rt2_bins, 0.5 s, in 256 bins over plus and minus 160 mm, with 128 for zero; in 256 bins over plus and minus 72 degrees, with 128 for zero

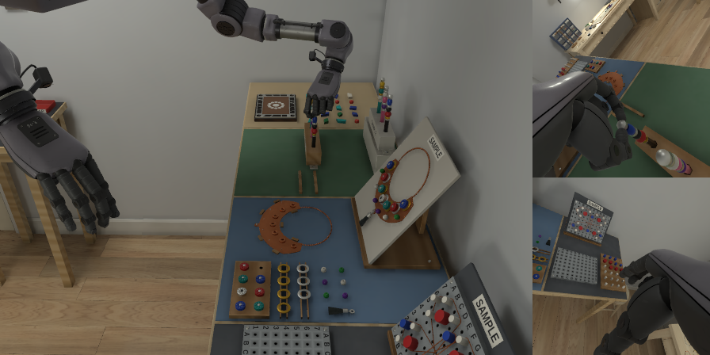R 430 -399 373, 0 0 -100, 100 0 0, 96, tips 15 -12 123, 26 105 124, 5 106 125, -16 106 122, -40 102 103. L 434 428 146, 0 -4 -100, 1 100 -4, 2, tips 15 -33 108, 22 -56 110, 5 -44 67, -12 -41 60, -27 -39 54. Base. Camera 942 -742 777, -42 72 -55, 87 49 -1

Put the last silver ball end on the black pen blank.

0 128 128 128 128 128 128 0 128 128 128 128 128 128 128 128 128 128 128 128 128 128 128 128 128 128 128 128 119 241 127 133 129 128 124 129 128 127 127 128 127 127 128 127 127 128 128 128
